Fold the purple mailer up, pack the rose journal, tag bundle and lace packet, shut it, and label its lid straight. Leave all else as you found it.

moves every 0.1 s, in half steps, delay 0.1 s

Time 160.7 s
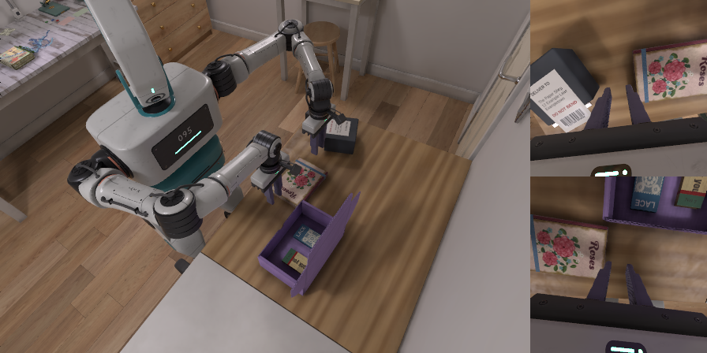C554 R486726391500600500438500422030e441642333 L525725440500600500438500422030e508653513

R507558505500496500500 L491560494500496500500
R505544505 L493544493
R508524509 L492524489
R509508513 L491508487
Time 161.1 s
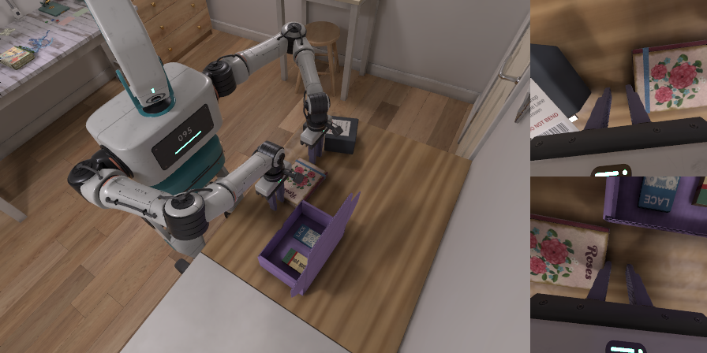C554 R487735392500600500439500421030e442647335 L523735439500600500439500421030e509655511

R506500511 L493500493
hold
hold
hold
R504470507 L497470494
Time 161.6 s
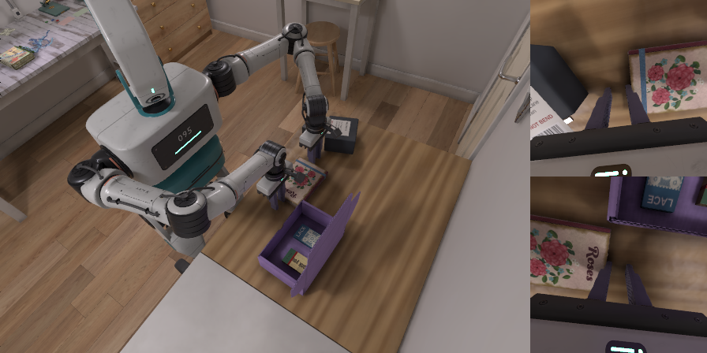C554 R488735393499600499439499421028e443648337 L523735438501600501439501421029e510655510

R504440507 L497440494
R503426506 L495426493
R503426506 L495426495
R504426507 L495428495
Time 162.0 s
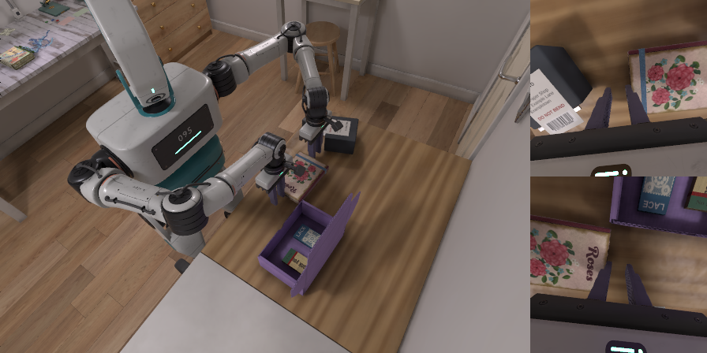C554 R488726393499600499439499421028e442643336 L523725438501600501439501421028e509653511

R504430507e493462504 L495432495
R503456506 L497456494
R504482507
hold
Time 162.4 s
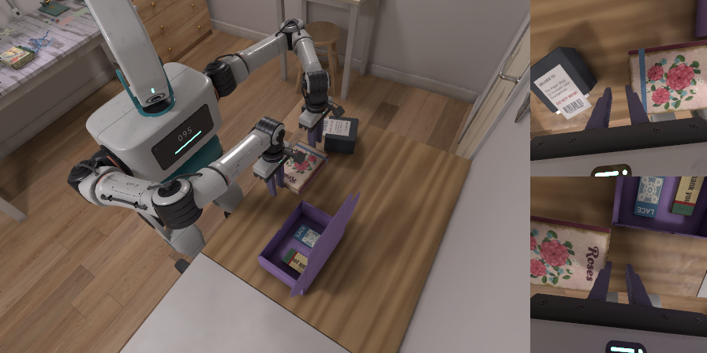C554 R488713393499600499439499421029e441636336 L523713438501600501439501421028e509651511

hold
R503494463 L494496450e527482460
R505494420 L496494409e550470421
R505494401 L497492391e551470408
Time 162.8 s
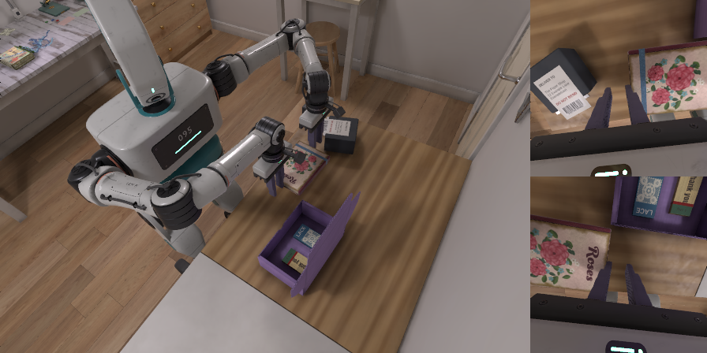C554 R488712390499600499439498421028e439636334 L523713435501600501439501421028e511650508

R504494405 L495494393
R504494407 L496494395
R504494405 L497494393
R505496403 L497496391
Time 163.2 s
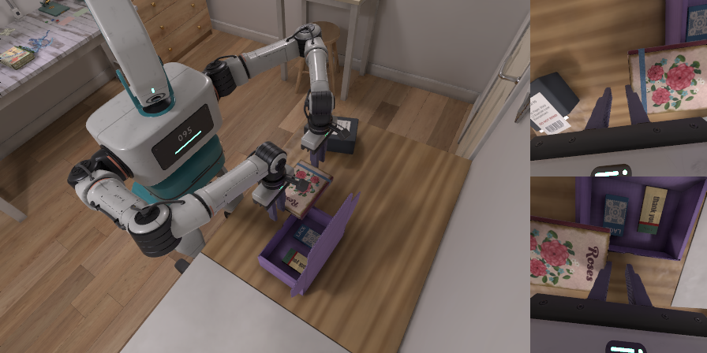C554 R488712364499600499439499421028e428637318 L523712410500600502439502421028e523644481

R506498405 L497498393
R506500405 L497498393
R506498407 L497498393e499490402
R507500411502498498500 L498498396
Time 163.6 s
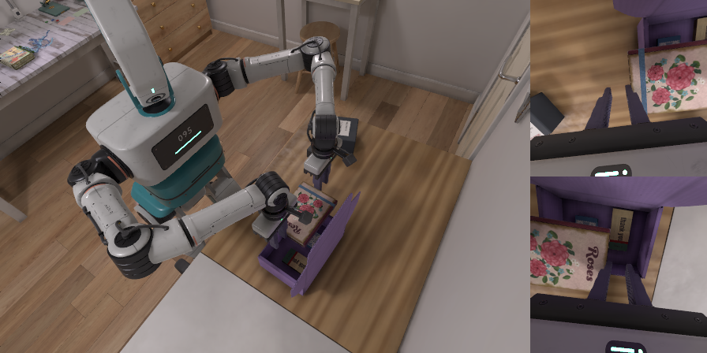C554 R488712345499600500439499421028e422639311 L523712391500600502439502421028e525643464

R507504421 L498502407
R505520452e490508490 L496520438
R505538483 L496538470
R506550501 L498550488
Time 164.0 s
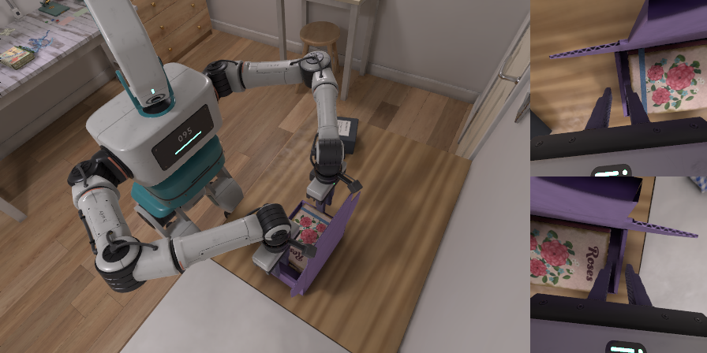C554 R489715328499600500439500421028e417641307 L523715373500600502439502421028e523644447

R505556505 L498554490496500501500
R507550503 L500548490
R511540502 L502540489
R511530502 L500530490
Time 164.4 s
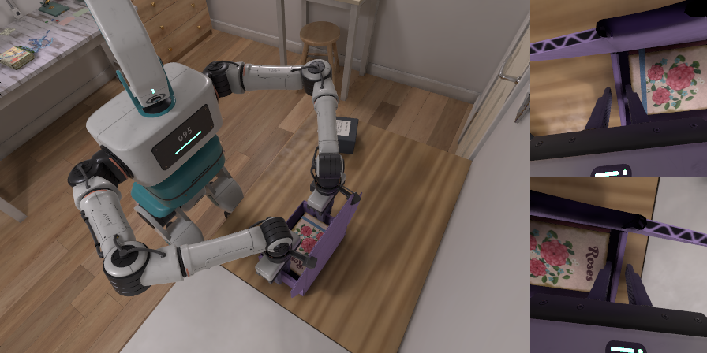C554 R490727326499600500439499421029e419648307 L524727372500600501439501420029e523650445

R507524505 L498522490
R505512507 L496510493
hold
L497500494
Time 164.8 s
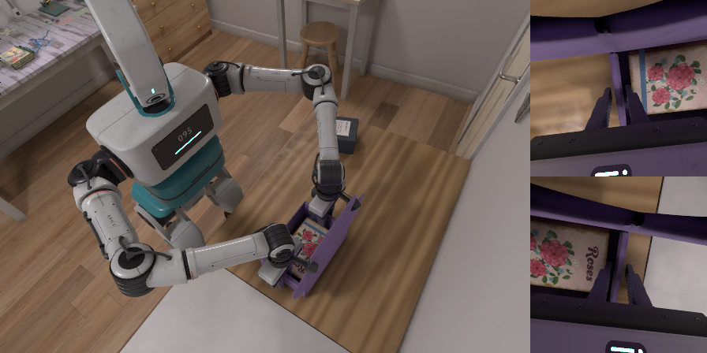C554 R490732326500600499439499421028e419650307 L525732372501600501439501421029e523652445

R504500507
hold
R500500502 L500500498
R498494498 L503492504
R496462499 L503462504
R496426499 L499426504
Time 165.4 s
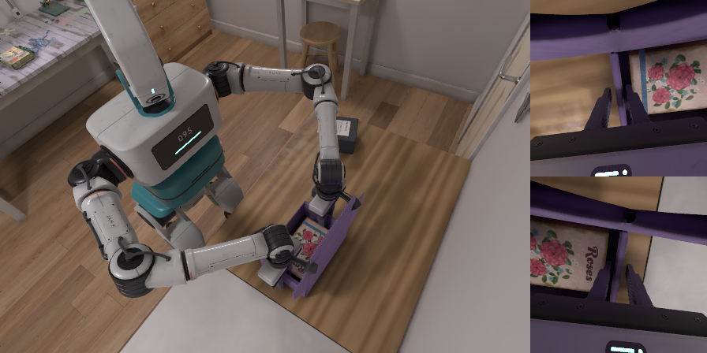C554 R490731326500600500440500420030e418648306 L525730372500600500439500421030e523651446

R496412501 L496412503
R496420503 L498420502
R498452502 L498452502
R500484500 L500484500
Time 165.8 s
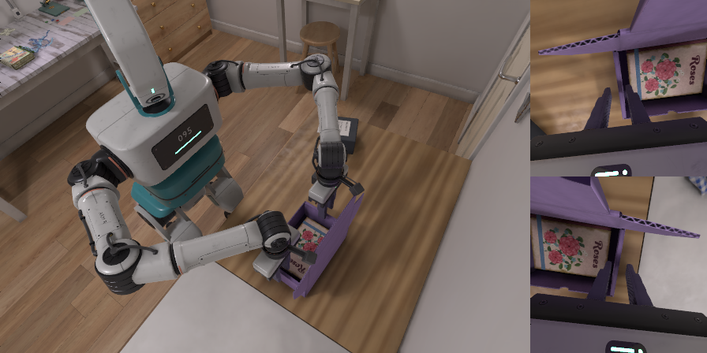C554 R489714326501600500440501420030e416642306 L525714372500600500439500421030e523644448

hold
hold
hold
hold
R486490491496526501500 L505488515502474498500e500486510
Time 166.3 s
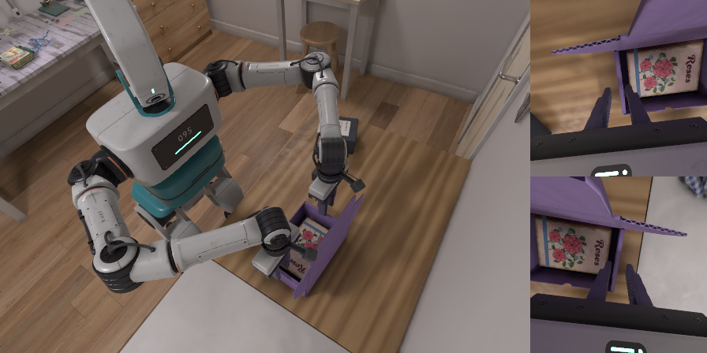C554 R489712326500600500440500420030e417641306 L525712372500600500439500421030e523644448

R474478483494554501503 L512476528501448494503e501476524
R468470480494562499500 L513470534500438492500e500474531
R469472479494562499500e474470493 L515474534501438494500
R473474477494562501500e481470498 L516474531501440494500
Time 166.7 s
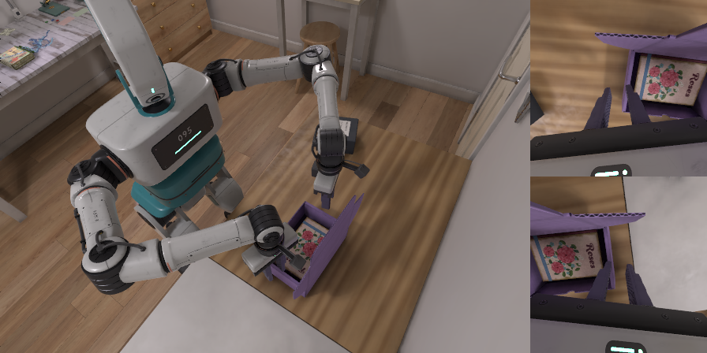C554 R485708323500600497418498443030e413637305 L527708378504600501467502406031e523640452

R477474476492562502500 L518472529503440493500
R480474473492564500500 L523472524503438493500
R486474468494564499500 L528474519503438493500
R497474462494562501500 L537474513501438494500
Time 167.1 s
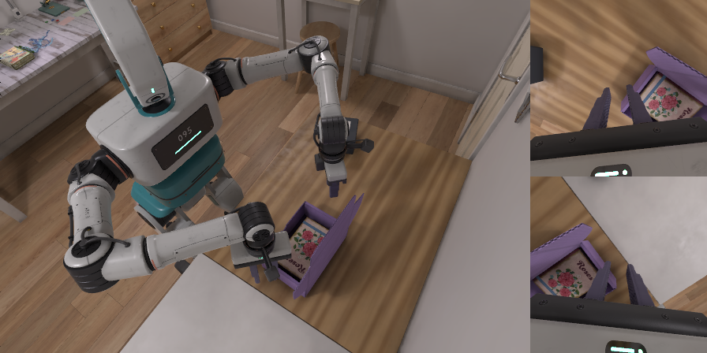C554 R479702318497600492401496489033e409631304 L531702384507600505514504401033e523636456

R506472458492562502500 L544472506501440494500
R519472453492562500500 L553470492501440494500
R532470447494560499500 L559470478503442493500
R548472452494548501500 L558474464503454493500
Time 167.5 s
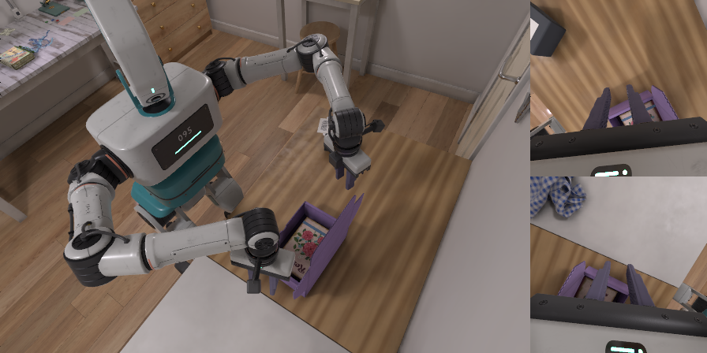C554 R481695307492599489409497542033e413629308 L542695384508599510562503422033e521632448

R559476460494534501500 L554478455501466496500
R553482469496524499500 L543482459499476496500
R527490482498512498500 L522490477
R507498495
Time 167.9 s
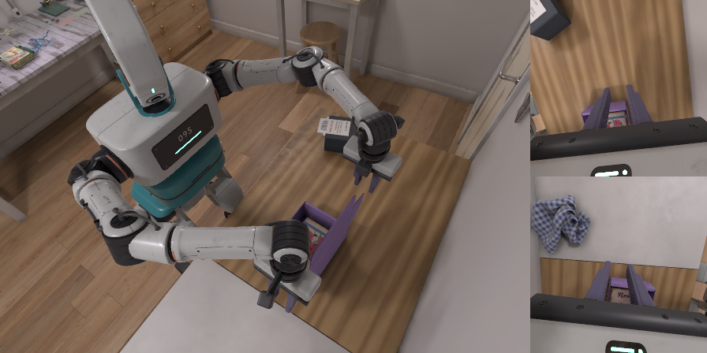C554 R492690299488599490423498563033e426631318 L553690376508599513579502439033e516632434

hold
hold
R518508519500498500497 L486508478500500500497
R534516540500498500493 L469516457500502500493
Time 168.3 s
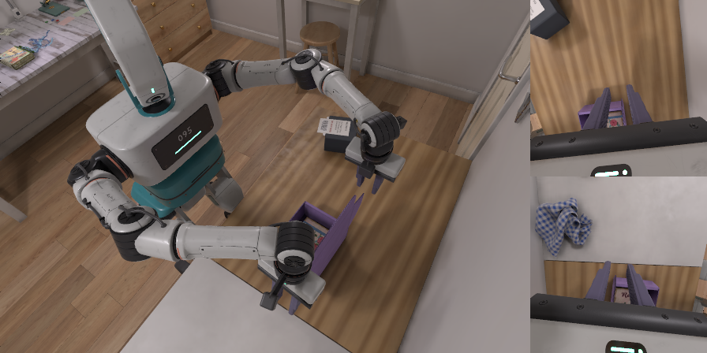C554 R493690299489599489423498563033e427631319 L553690375509599513579501439033e516633433

R540520547500496500500 L464522450
R537518544 L467518456500502500500
R524512528 L480510471
R508504509
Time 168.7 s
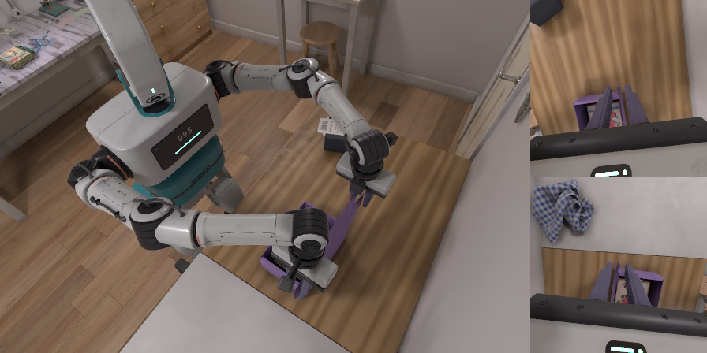C554 R500694308489599489421498562026e434634325 L546694366509599513578501438026e513634427

L500500500
R500500500500500500493 L500500500500500500493
hold
R500500500 L500500500
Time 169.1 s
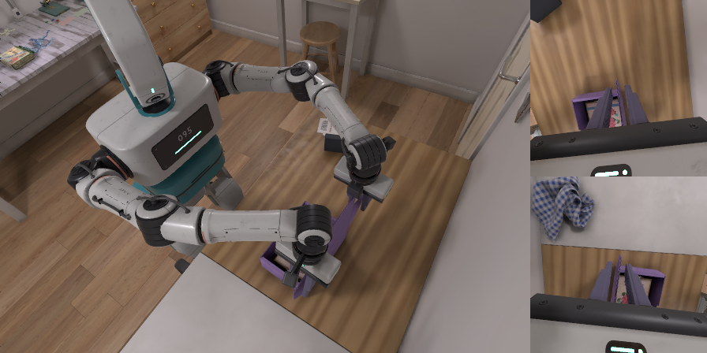C554 R501695309489599489421498562026e435635326 L545694365509599513578501438026e512635426

hold
R500500500500500500493
L500500500500500500493
R500500500500500500496
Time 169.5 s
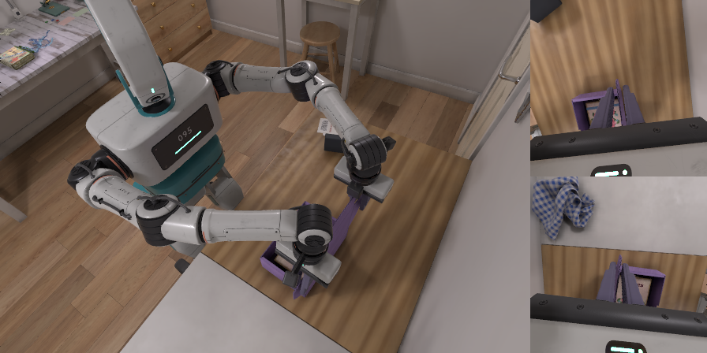C554 R501695309489599489421498562012e435635327 L545694365509599513578502438019e512635426

L500500500500500500496
R500500500500500500497
L500500500500500500497
hold
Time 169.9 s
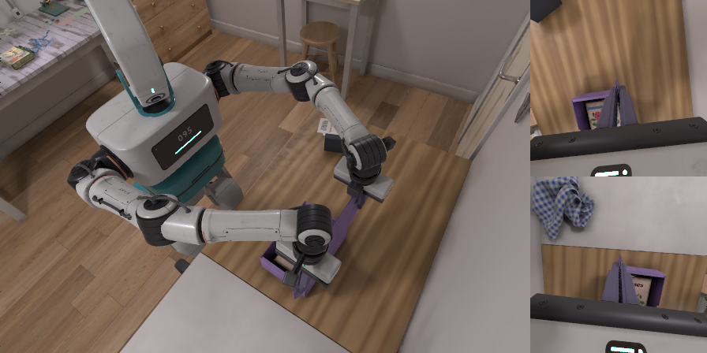C554 R501695309489599489421498562002e435635327 L545694365509599513578502438006e512635426

hold
R500500500500500500497
L500500500500500500497
hold
R500500500500500500504
L500500500500500500504
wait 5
R494500503500514500500 L494500503500486500500
R491500508500530500500 L491500506500470500500
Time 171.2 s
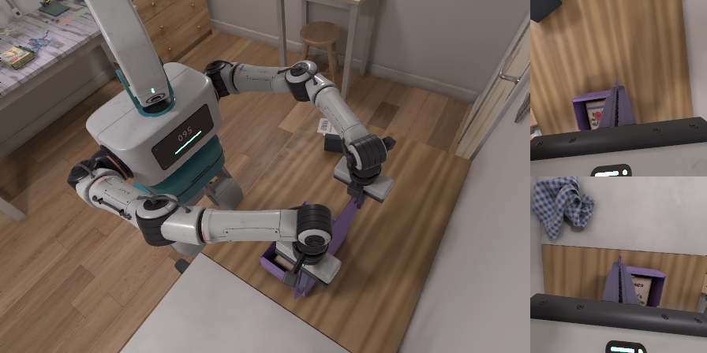C554 R501695309489599489422498563002e435635326 L545694365508599513579502439002e512635426

R492500510500536500500 L489500506500464500500
R492500510500536500500 L489500504500462500500
R492500510500536500500 L489500504500462500500
R494500511500538502500 L488500502500464500500
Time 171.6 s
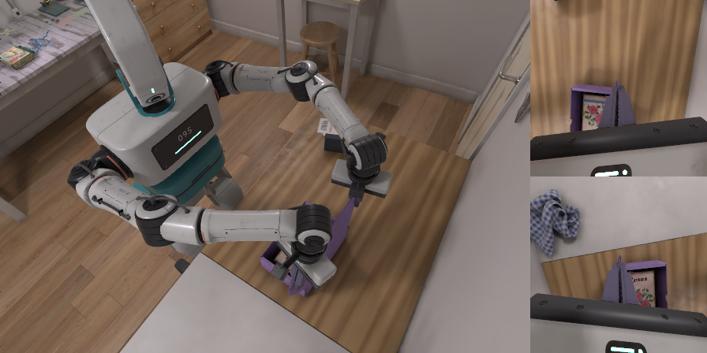C554 R499695311486599492445499583002e434634326 L542694366505599516594501466002e512635426

R494500511500538502500 L488500502500464500500
R496500511500536500500 L488500502500462500500
R496500513500536500500 L488500500500462500500
R496500513500536500500 L488500500500464500500e498494498
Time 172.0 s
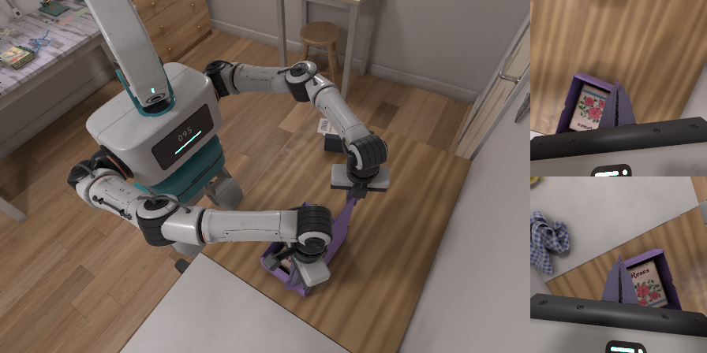C554 R498695313484599496470499595002e435635327 L540694367500599517600501494002e512635425

R496500513500536500500 L487500498500464500500
R498500513500536502500 L487500498500462500500
R500498512500536502500 L487500498500462500500
R501500514500538500500 L487500496500464500500
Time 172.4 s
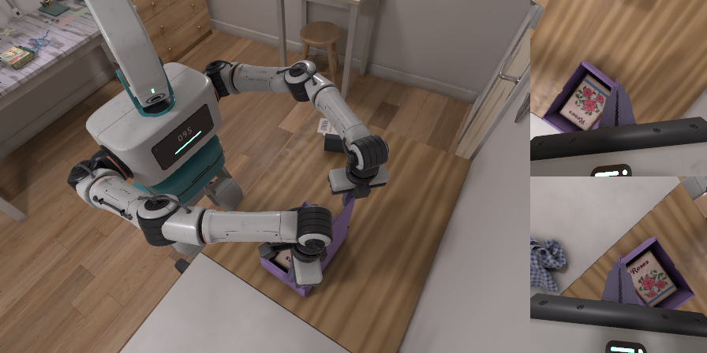C554 R498694316483599501498499600002e435635327 L537694367496599516598501522002e512634425

R499500515500538500500 L489500496500464500500
R501500514500536502500 L489500494500464500500
R502500512500536502500e504494509 L489500494500464500500
R502500512498536500500e498492500 L489500494500464500500
